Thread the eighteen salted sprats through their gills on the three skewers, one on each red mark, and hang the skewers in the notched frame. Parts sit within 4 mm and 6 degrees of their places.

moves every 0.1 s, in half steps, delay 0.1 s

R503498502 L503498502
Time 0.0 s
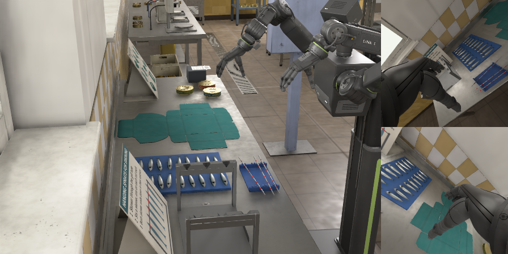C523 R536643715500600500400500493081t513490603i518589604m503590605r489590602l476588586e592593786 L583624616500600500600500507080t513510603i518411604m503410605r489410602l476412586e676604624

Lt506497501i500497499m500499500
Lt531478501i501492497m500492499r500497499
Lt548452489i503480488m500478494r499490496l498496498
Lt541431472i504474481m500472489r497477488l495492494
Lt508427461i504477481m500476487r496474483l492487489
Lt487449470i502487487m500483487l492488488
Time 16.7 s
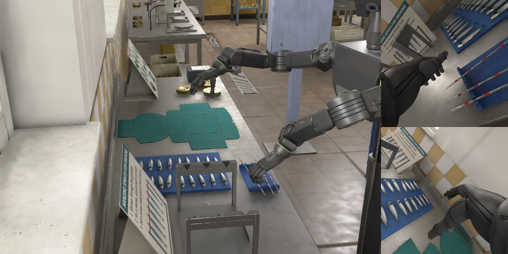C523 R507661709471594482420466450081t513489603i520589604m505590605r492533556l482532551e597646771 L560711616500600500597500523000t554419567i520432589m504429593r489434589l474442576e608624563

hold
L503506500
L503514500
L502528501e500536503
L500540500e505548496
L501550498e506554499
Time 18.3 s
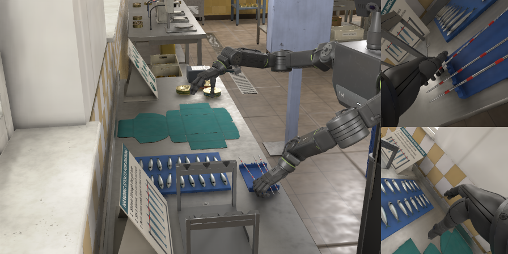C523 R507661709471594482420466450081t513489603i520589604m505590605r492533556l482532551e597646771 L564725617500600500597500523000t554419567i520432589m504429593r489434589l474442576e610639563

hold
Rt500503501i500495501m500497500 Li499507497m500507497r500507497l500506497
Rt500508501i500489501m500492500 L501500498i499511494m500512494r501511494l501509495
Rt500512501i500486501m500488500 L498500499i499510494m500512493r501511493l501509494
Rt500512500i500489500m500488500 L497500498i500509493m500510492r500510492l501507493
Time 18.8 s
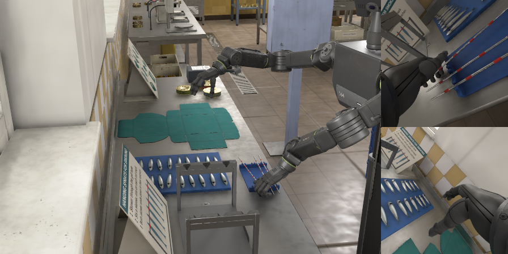C523 R507661709471594482420466450074t513495605i520580606m505584605r492533556l482532551e597646771 L565725617500600500597500523000t554419567i519441584m504439589r490443584l474450572e610639563

Rt500511500i500489500m500488500 L496498499i500508492m500509491r500508492l501506493
Rt500512500i500489500m500488500 L495498497i500507492m500508491r500507491l501505493
Rt500514500i500489500m500488500 L495498497i500506492m500507491r500506491l500504493
Ri500495500m500493500 L495500497i500505491m500506490r500505491l500503492
Rt500503500i500496500m500495500 L497500498i500505491m500505490r500505490l500503492e494492505
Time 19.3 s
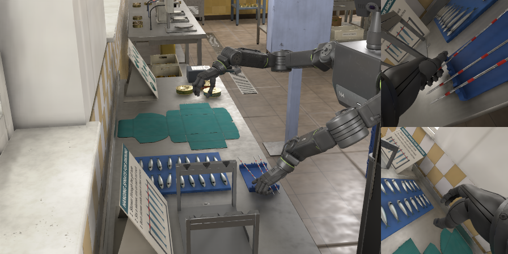C523 R507661709471594482420466450036t513515605i520562606m505564605r492533556l482532551e597646771 L563725617500600500597500523000t554419567i519453572m504452574r490455570l475458560e610639563

Rt500499500m500499500 L496500499i500505491m500505490r500505490l500503492e493492507
Rt500506499i500495499m500496499r500500499l500500499 L497498498i500504491m500505490r500504490l500503492e494492505
Rt500502500i500500499m500498500 L495498497i500499500m500500501r500500501l500500501e498500503
Rt500505499i500498499m500497499 L495498497t499500500i500500499m500500499r501500500l500500501
Rt500499500i500502500m500500501 L495500497t498499499m500500499r500500499l500499500
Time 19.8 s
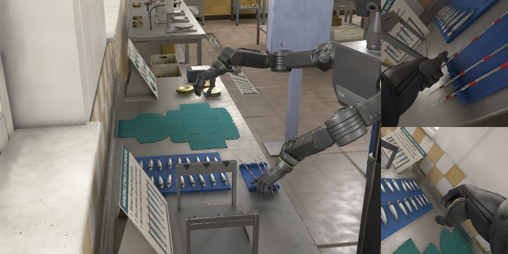C523 R507661709471594482420466450027t513519604i520559605m505560605r492533555l482532550e597646771 L562725617500600500597500523000t554419567i519457561m504458563r490461560l475462552e609638564

Rm500501500 L495500497t497498499m500500498r500500499l500500499
Lt496498499i500500498m500500498r500500498
Rr500500501 L497498498t496498499m500500498l500500499
L497498498t496499500i500500497m500500497r500500498
L495498497t497499500m500500497r500500498
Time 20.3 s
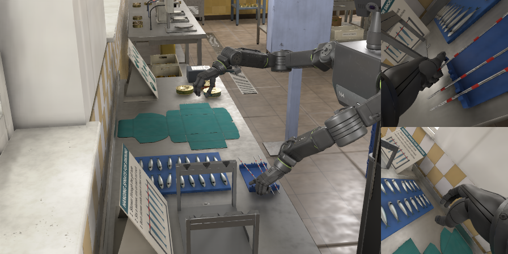C523 R507661709471594482420466450029t513519604i520560605m505561605r492533555l482532550e597646771 L561725616500600500597500523000t549417566i519458559m504458560r490461557l475461551e609638564

L495498497i500500498m500500497r500500498l500500499
L497498498i500500498m500500497r500500498
L497500498i500500498r500500498l500500499
Li500500498m500500497r500500498l500500499
Li500500498r500500498
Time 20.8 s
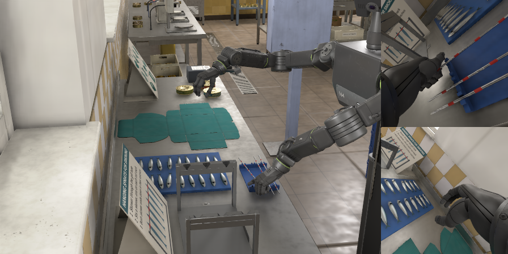C523 R507661709471594482420466450029t513519604i520560605m505561605r492533556l482532550e597646771 L559725616500600500597500523000t546416566i519458555m504458555r490460554l475461549e609638564

Lt499500500i500500498m500500498r500500498l500500499
L503498500i500500498m500500497r500500498
Li501500498l500500499
Lr500500498
Li500500498m500499497l500500499
Lr499500498
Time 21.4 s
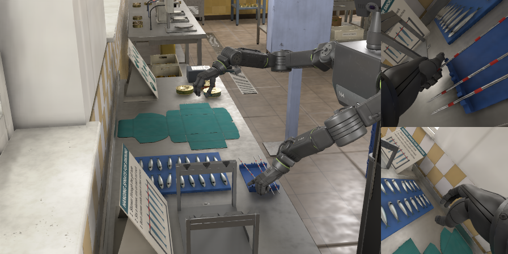C523 R507661709471594482420466450029t513519604i520560605m505561605r492533556l482532550e597646771 L559725616500600500597500523000t545416566i520458552m504459552r490460551l475461548e609638564

R504498498 Li500500498m500499497l500500499
Li500500498m500499497r500500498
Lm500499497
R504496498 Li500499498m500499497r500499498l500500499
Li500499498m500499497r500499498
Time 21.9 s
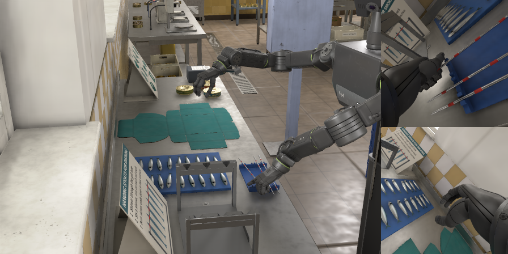C523 R507661709471594482420466450029t513519604i520560605m505561605r492533556l482532550e597646771 L559725616500600500597500523000t545416566i519459551m504460550r490461549l476461547e609638564

hold
R504498498 Li500499498m500499497r500499498l500500499
Li500499498
L503498500502500501500m500499497r500499498
L502496501505502503500i501499498
L499494504513502509500m500499497r500499498l500500499
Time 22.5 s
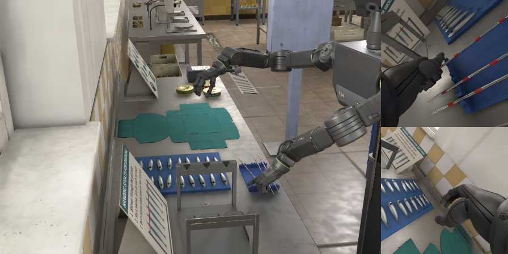C523 R507661709471594482420466450029t513519604i520560605m505561605r492533556l482532550e597646771 L559725616500600501597500523000t545416566i519460549m504462546r490462547l476461545e609638564

L495492507522504518500i500499498
L494492508529506525500i500499498r500499498
L496494509534506531500e544534462
L495494511536508532500
L495496511536510535500r499499498
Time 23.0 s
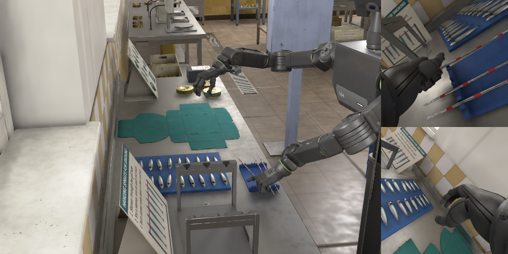C523 R507661709471594482420466450029t513519604i520560605m505561605r492533556l482532550e597646771 L557724618486598517597510520000t545416566i519461547m504462545r490463546l476462545e614642559

L495498511536512535500
L493498510535512537500
L494494508532512537500r500499498
L495490507529512539500
L495482507525512542500r500499498e556558493
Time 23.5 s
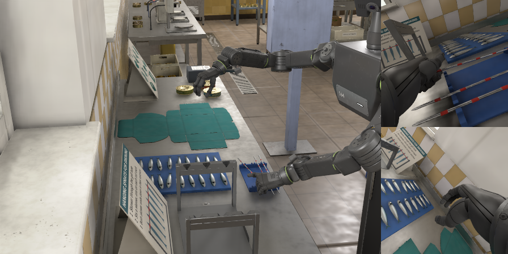C523 R507661709471594482420466450029t513519604i520560605m505561605r492533556l482532550e597646771 L555723622466585541594529517000t545416566i519461547m504462545r489463544l476462545e625652554

L495472504521510544500r500499498e549550496
L493456503517508546500
L494440501511506547500r500499498
L496422499508506545500r500499498
L497404498508504537500e520490482
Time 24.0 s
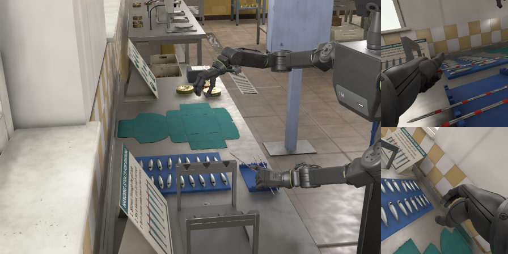C523 R507661709471594482420466450029t513519604i520560605m505561605r492533556l482532550e597646771 L552714623447567552583553516000t545416566i519461547m504462545r490464543l476462545e634662552

L498386496508502530500r500499498e513474478
L500370497508500520500e508456471
L500362500505496513500r500499498e503448471
L500358503504492508500r500499498e498442472
L501356506501488506500e489438478
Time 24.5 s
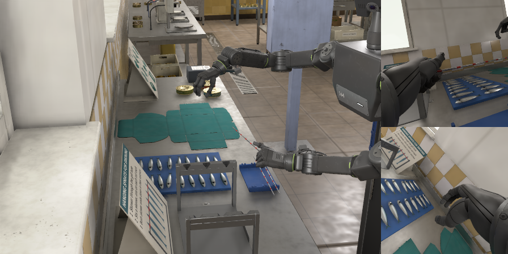C523 R507661709471594482420466450029t513519604i520560605m505561605r492533556l482532550e597646771 L551691622437555554573566519000t545416566i519461547m504462545r490464541l476462545e637656548

L501356508500486503500r500499498e481436485
L502362511499482502500e474440492
L504370512500478500500t500500499i500499500m500499500r500500501e466444500
L504390512500476500500t499500499i500499499m500499499r500499499e461452507
L503416509500480500500
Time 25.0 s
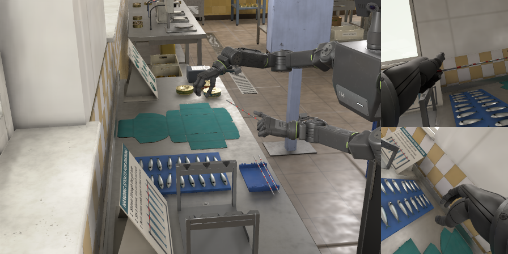C523 R507661709471594482420466450029t513519604i520560605m505561605r492533556l482532550e597646771 L551663624430554546569567527000t545416565i519461547m504463545r490465540l476462545e634644544

L503446507500484500500i500500501m500500501r500500501l500500501
L504472505t501500500i500500501
Li500499499m500499499r500499499l500500499
hold
hold
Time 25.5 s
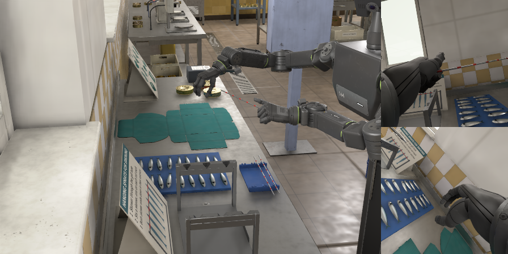C523 R507661709471594482420466450029t513519604i520560605m505561605r492533556l482532550e597646771 L551654625426554540567567533000t545416565i519461548m504463545r490465540l476462545e629639546

hold
hold
B503506500
B509516500
L501500491 B515527500
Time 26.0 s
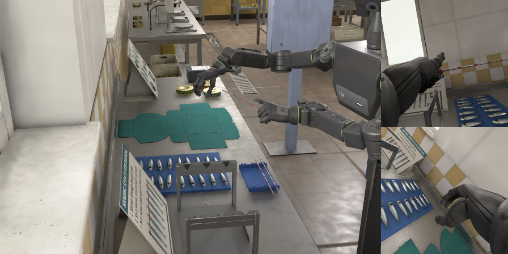C523 R507661708471594481420466450029t513519604i520560605m505561605r492533556l482532550e597646770 L551654625426554540567567533000t546416565i519461547m504463544r490465539l476462544e629640545

B521537501
B525545501
B528551500
B530554500
B531555501
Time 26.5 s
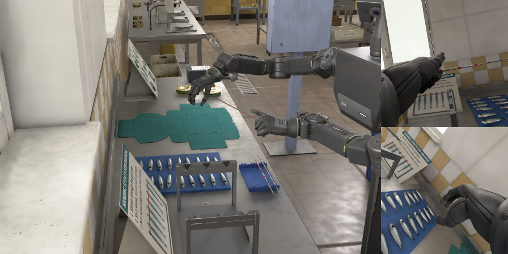C523 R501661681471594482420466450029t513519604i520560605m505561605r492533556l482532550e591646746 L545654597426554540567567534000t546416565i519461547m504463544r490465539l476462544e624639521

B530553501
B528549500
B524543500
B519535501
B514525501
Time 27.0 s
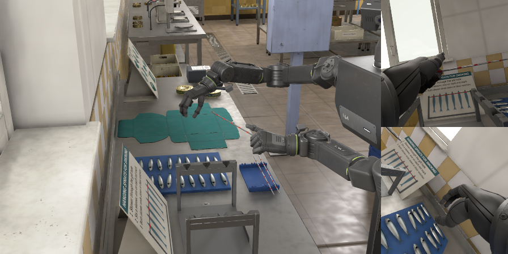C523 R494661650471594482420466450029t513519604i520560605m505561605r492533556l482532550e585646716 L538654566426554540567566534000t546416565i519461547m504463544r490465539l476462544e617639491

B508514500
hold
hold
hold
hold
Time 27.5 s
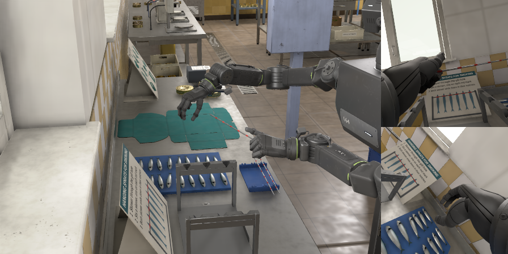C523 R493661646471594482420466450029t513519604i520560605m505561605r492533556l482532550e583645708 L538654562426554540567567533000t546416565i519461547m504463544r490465539l476462544e616640483

hold
hold
hold
hold
R512510501501502498500
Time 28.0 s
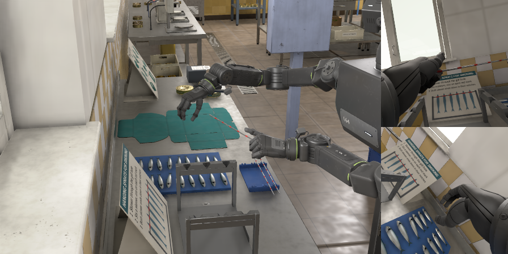C523 R493661645471594482420466450029t513519604i520560605m505561605r492533556l482532550e583646708 L537654561426554540567567534000t546416565i519461547m504463544r490465539l476462544e616640483

R521524498502506494500
R541550494505514489500
R557572491507520483500
R573592490508526479500
R583606490509530477500
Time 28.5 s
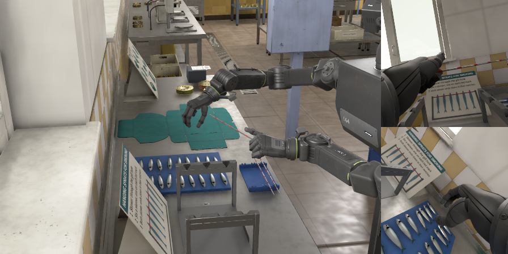C523 R499670645476596486415473456029t513519604i520560605m505561605r492533556l482532550e585646709 L537654561426554540567567534000t546416565i519461547m504463544r490465539l476462544e616640483

R586612489509532477500
R587614490510532475500
R586614489510532475500
R583614490510530475500
R572608492508526479500
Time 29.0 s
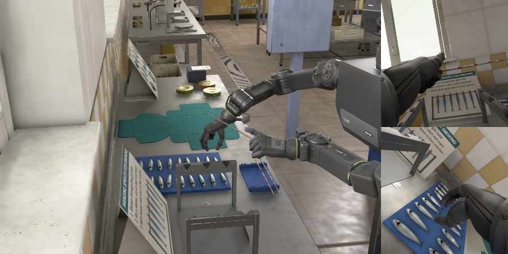C523 R516693643491599496404490474029t513519604i520560605m505561605r492533556l482532550e590650710 L537654561426554540567567534000t546416565i519461547m504463544r490465539l476462544e616639483

R556598493507520483500
R537576496
R521556498
R511532498
hold
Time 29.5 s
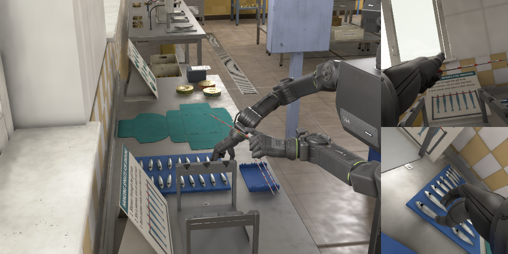C523 R525710642500600500401500485029t513519604i520560605m505561605r492533556l482532550e593660707 L537654561426554540567567534000t546416565i519461547m504463544r490465539l476462544e616639483

hold
hold
hold
R500510500500502500500t500502500i500499500m500498500
R499524502t500503500i500500501m500499500r500501499
R499538502498502499500t500508499i500497500m500497499r500500498l500501499
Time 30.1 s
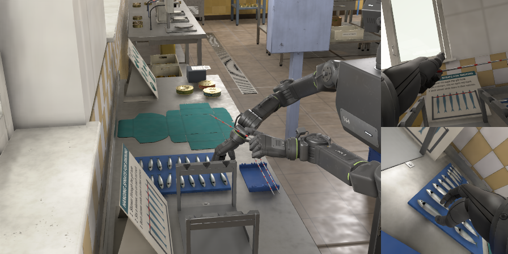C523 R525712642500600500401500485027t513520604i520560605m505559605r492534556l482532550e593661707 L537654561426554540567567534000t546416565i519461547m504463544r490465539l476462544e616640483

R499542502t500499500i500501500m500500501r500501500l500500501
R500536500500502500500t500503500i500498500m500498500r500501500l501500500
R502526501t500497500i500499500m500500501r500500501l500500501
R503516500t500498500i500499500
hold
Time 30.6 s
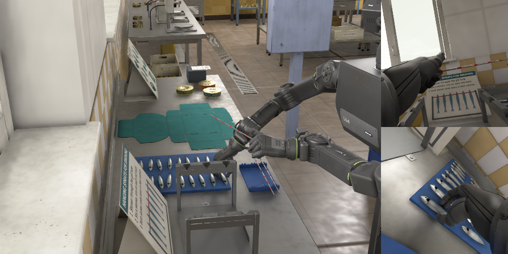C523 R525719642500600500401500486023t513522604i520558605m505558605r492534555l482533550e594664705 L537654561426554540567567534000t546416565i519461547m504463544r490465539l476462544e616639483

hold
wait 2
Rt500504500i500496500m500495500
hold
Ri500495500m500495500
Rt500503500i500495500m500495500
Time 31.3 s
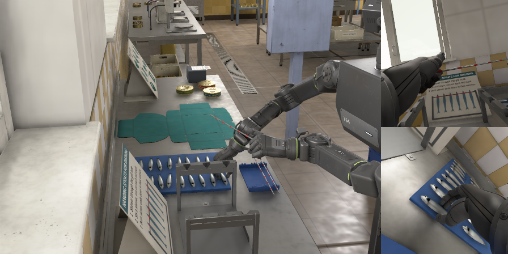C523 R525719642500600500401500486020t513523604i520556605m505555605r492534556l482533550e594665705 L537654561426554540567567534000t546416565i519461547m504463544r490465539l476462544e616640483

Ri500495500m500495500
Rt500498501i500494500m501500500
Rt500498500
Rt500505499i499497499m500497499r500500499
Rt501510497i499496498m499494498r500500498l501500498
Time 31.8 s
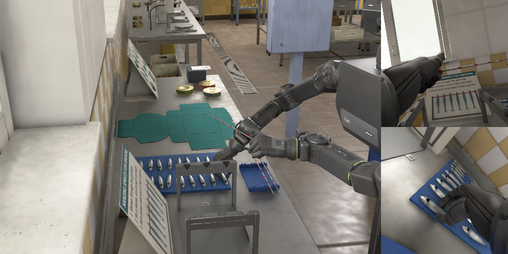C523 R525719642499600500401499486017t513522605i520552606m506552605r492534556l482533550e594664705 L537654561426554540567567534000t546416565i519461547m504463544r490465539l476462544e616640483

Rt501513496i499494497m499493497r500500497
Rt501512497i499493498l501500498
Ri499493498r500500498l501500498
Ri499494498r500500498
Rr500500498l500500498
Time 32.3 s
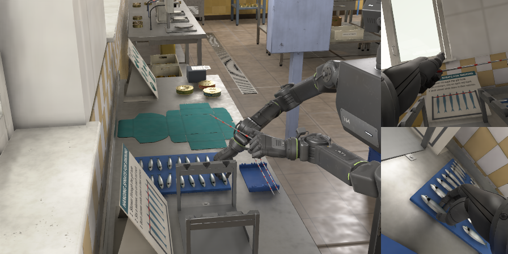C523 R525719642500600500401500486013t513525604i520552605m505550605r492534553l483533548e594665705 L537654561426554540567567534000t546416565i519461547m504463544r490465539l476462544e616640483

R502500501
R502494501i499493498r500500498l500500498
R502476501500500497500
R500448500498500496500t500511497i499494498r500500498l500501498
R494420498494500488500
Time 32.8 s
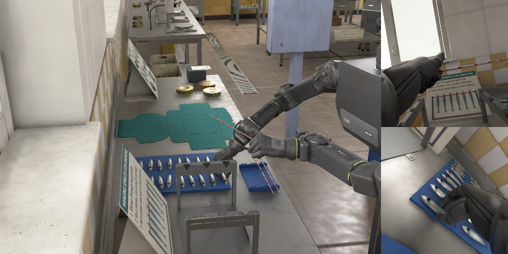C523 R525718642500600500401500486013t513525604i520551605m505550605r492533550l482533545e594664705 L537654561426554540567567534000t546416565i519461547m504463544r490465539l476462544e616640483

R486404492486500475500
R476400488474498460500r500501499l500501499e451462493
R467402484463496448500e442456489
R464406482453494445500e441452486
R463408484445494447500e446452487
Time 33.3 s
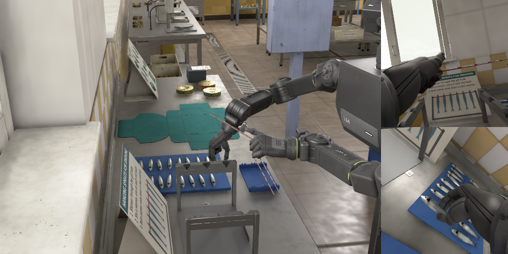C523 R522702641519598489403517485013t512525604i520551605m505550605r492534548l482535543e587657706 L537654561426554540567567534000t546416565i519461547m504463544r490465539l476462544e616639483

R463408484436494453500r499501499e457466485
R464412485430496461500e464474485
R464416485425496467500e474492482
R466420486422498475500
R469426485421500481500
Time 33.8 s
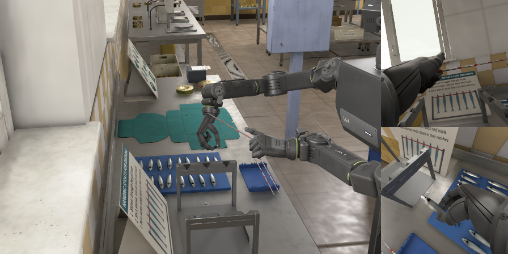C523 R515684636549574453413538469013t512525604i520551605m505550605r491535547l482535543e579650703 L537654562426554540567567534000t546416565i519461547m504463544r490465539l476462544e616639483

R471430485421502487500
R475434487421504491500
R478436487420506496500
R479440485422508499500
R481444482426510502500
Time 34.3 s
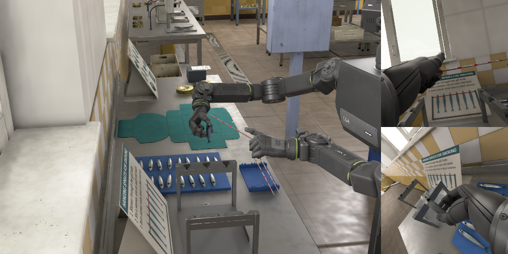C523 R509669632554534423416524452013t512525604i520551605m505550605r491535547l482535543e577656698 L537654562426554540567567534000t546416565i519461547m504463544r490465539l476462544e616639483

R490452476434512503500
R502464465449510503500
R513476460466508500500
R517486461
R516492470
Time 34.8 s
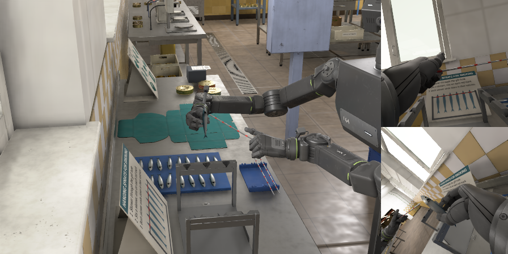C523 R507659627549501413413502451013t512525604i520551605m505550605r491535547l482535543e579667692 L537654561426554540567567534000t546416565i519461547m504463544r490465539l476462544e616639483

R513496482497500500500
hold
hold
hold
R505498493
R505498489
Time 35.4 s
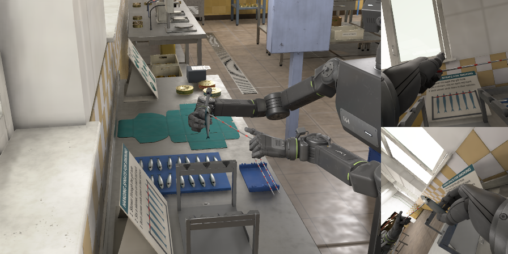C523 R509658623548498412412501452013t512525604i520551605m505550605r491535547l482535543e580669691 L537654561426554540567567534000t546416565i519461547m504463544r490465539l476462544e616639483

R508498486
R509498484
R510498482
R513498482
R519498469
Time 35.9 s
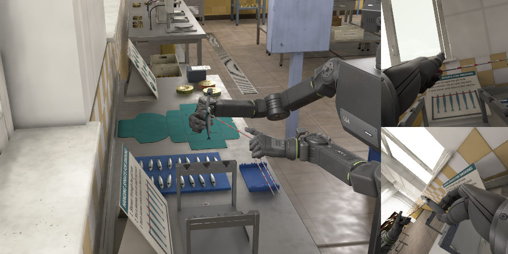C523 R509658621548498412412501452013t512525604i520551605m505550605r491535547l482535543e580669691 L537654561426554540567567534000t546416565i519461547m504463544r490465539l476462544e616639483

R529498452
R545496424
R558496399501500498500
R568496382i499496499r500501500
R574496373
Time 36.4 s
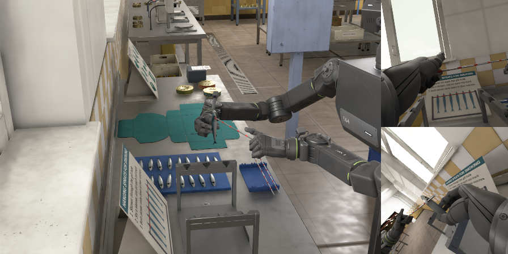C523 R515658610548498412412501452013t512525604i520551605m505550605r491535547l482535543e582672690 L537654562426554540567567534000t546416565i519461547m504463544r490465539l476462544e616639483

R576494370501500498500
R576494370
R576494370501500498500e476502471
R577494373
R568494384501500498500
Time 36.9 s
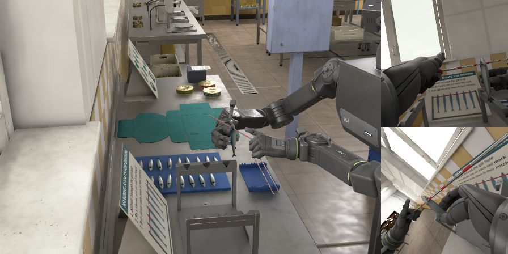C523 R529657584548498412412503452013t512525604i520551605m505550605r491536547l482535543e581675685 L537654561426554540567567534000t546416565i519461547m504463544r490465539l476462544e616639483

R558496404
R543498432
R528498456
R516498477
hold
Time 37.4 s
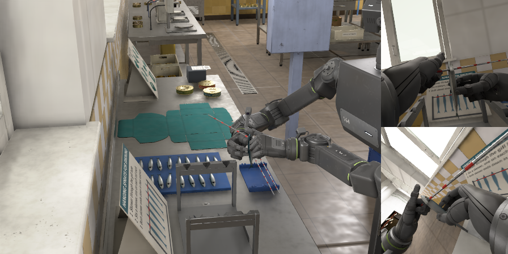C523 R540657566548498412413504452013t512525604i520551605m505550605r491536547l482535543e576674679 L537654561426554540567567534000t546416565i519461547m504463544r490465539l476462544e616639483

hold
hold
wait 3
R500500503
hold
hold
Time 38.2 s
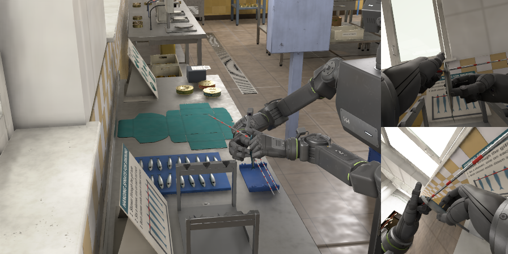C523 R541657565548498412413504452013t512525604i520551605m505550605r491536547l482535543e575674678 L537654561426554540567567534000t546416565i519461547m504463544r490465539l476462544e616639483

hold
Rt501509498i500497499m500495498
Rt500503500i500499500m500498500
Rt500499500i500501500m500501500
Rt500499500i500502500m500501500
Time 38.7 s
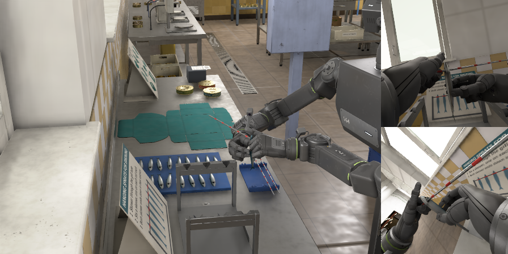C523 R540657565548498412413504452015t512524605i520552605m505551605r491536547l482535543e575674678 L537654561426554540567567534000t546416565i519461547m504463544r490465539l476462544e616640483

Rt500499500i500502500m500502500
Rt500498500i500503500m500502500
Rt500495500i500506500m500507500r500499501l500500501
Rt501495500i500506500m500507500r500499504l500499503
Rt501498500r500499503
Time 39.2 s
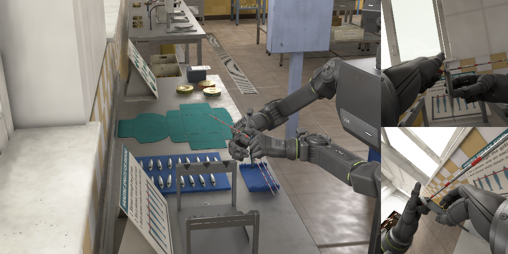C523 R540657565548498412413504452025t512520605i520557605m505556605r491535548l482535544e575674678 L537654561426554540567567534000t546416565i519461547m504463544r490465539l476462544e616639483

Rr500499506l501499504
Rr500499504
Rr500500504l500499503
Rr500500502l500499502
R503500502l500500501
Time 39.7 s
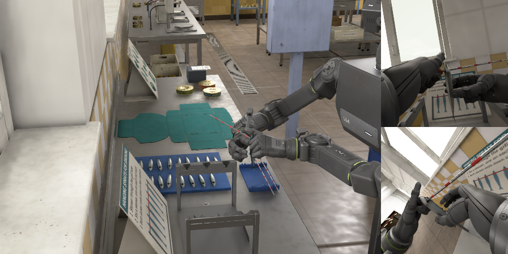C523 R540657565548498412413504452029t512519605i520560605m505560605r492534555l482533549e575674678 L537654561426554540567567534000t546416565i519461547m504463544r490465539l476462544e616639483

R500500507
R491500523l500500501
R479502544
R462504576
R446504606
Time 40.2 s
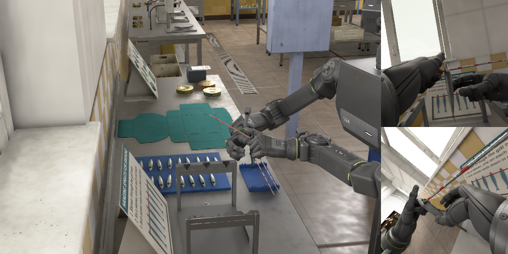C523 R538657569548498412412504452029t512519605i520560605m505560605r492534555l482533550e576674680 L537654561426554540567567534000t546416565i519461547m504463544r490465539l476462544e616639483

R434504630
R428504642498500499500
R423504649
R422504650e508482530
R425504650502500501500
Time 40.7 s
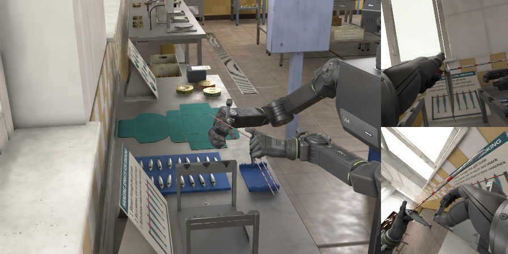C523 R524659595548498412412505452029t512519605i520560605m505560605r492534555l482533550e583674687 L537654561426554540567567534000t546416565i519461547m504463544r490465539l476462544e616639483

R429506648505500503500
R444516639517502507500
R464528629529506511500
R489542614547508516500
R507554602561510521500
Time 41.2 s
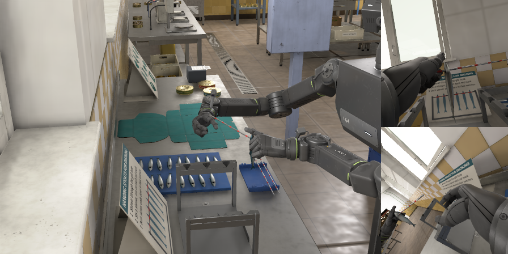C523 R512663623546509412411506454029t512519605i520560605m505560605r492534555l482533550e583668694 L537654561426554540567567534000t546416565i519461547m504463544r490465539l476462544e616639483

R517560595570512525500e535424578
R522564591575512525500e541416577
R523566589575512525500e540408572
R524568588575510525500
R524568588575510525500
